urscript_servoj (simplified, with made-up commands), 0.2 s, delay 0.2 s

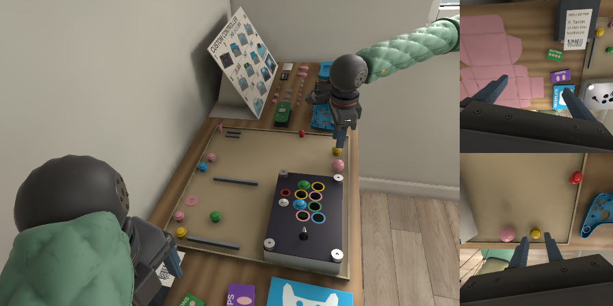R joints 83 58 -85 118 -94 91 30, 677 -268 860, 0 0 -100, 50 -87 0, 32. L joints 106 62 -93 105 100 -98 43, 741 393 1043, 0 0 -100, 0 -100 0, 110. Torso joints 550. Base. Camera 514 461 1447, 46 -61 -65, -84 -52 -11
right: servoj([1.4514, 1.0140, -1.4791, 2.0635, -1.6384, 1.5839, 0.5262])
right: rq_move(182)
left: servoj([1.8532, 1.0815, -1.6317, 1.8244, 1.7426, -1.7146, 0.7518])
left: rq_move(0)
set_torso([0.550])
set_base([0.000, 0.000, 0.0000])

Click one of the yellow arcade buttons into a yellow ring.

right: servoj([1.4319, 1.0118, -1.4866, 2.0625, -1.6589, 1.5677, 0.5280])
set_base([0.000, 0.000, 0.0003])
